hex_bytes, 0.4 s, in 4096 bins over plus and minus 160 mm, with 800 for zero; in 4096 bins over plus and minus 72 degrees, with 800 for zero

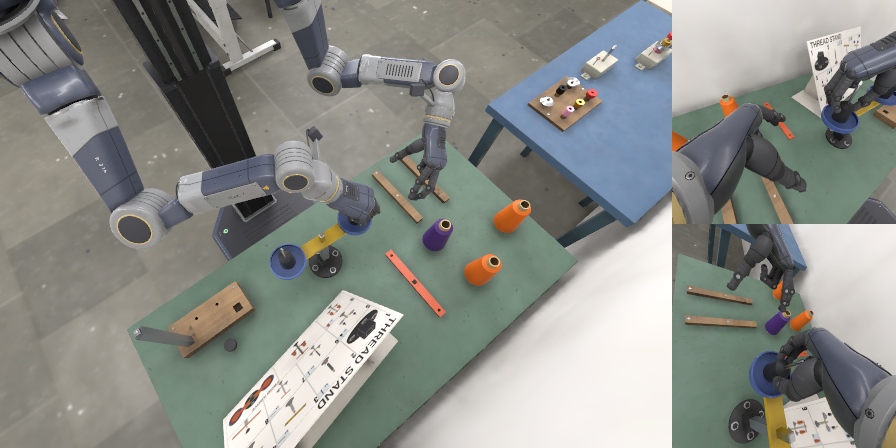R 34 687 331, -1 100 0, 100 1 -1, 23, tips 14 29 124, 24 67 125, 6 67 125, -10 40 63, -21 39 57. L 158 697 429, -57 79 -23, -37 0 93, 96, tips 15 11 124, 24 -103 125, 6 -104 125, -10 -40 66, -22 -39 60. Base. Camera 900, -1 92 40, 100 1 0

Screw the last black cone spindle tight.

7F5805804804802D2CEA37FB77485380684982A8028388288028057D18068107E0800800800800800800000800800800800800800800800800800800800800800800800800800
